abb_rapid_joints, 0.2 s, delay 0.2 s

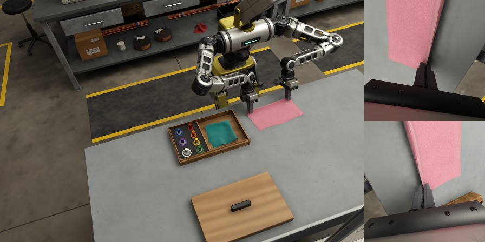R joints 94 33 -114 135 -125 79 19, 346 -101 23, 38 -1 -93, 93 -2 38, 3. L joints 75 48 -95 137 -130 87 1, 349 139 23, 37 -1 -93, -93 2 -37, 3. Torso joints 365. Base. Camera 1192 -738 1238, -60 17 -78, 36 93 -8
T_ROB_R: MoveAbsJ [93.8,33.4,-113.6,134.6,-125.0,78.9,19.0], vmax, fine, tool0;
T_ROB_R: g_MoveTo 2.6;
T_ROB_L: MoveAbsJ [74.6,47.6,-94.7,137.2,-130.4,86.6,0.7], vmax, fine, tool0;
T_ROB_L: g_MoveTo 2.5;
Set_torso [364.6];
Set_base [0.0,0.0,0.0];

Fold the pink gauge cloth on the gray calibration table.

T_ROB_R: MoveAbsJ [93.8,33.5,-113.6,134.5,-125.0,78.8,18.8], vmax, fine, tool0;
T_ROB_R: g_MoveTo 17.6;
T_ROB_L: g_MoveTo 17.5;
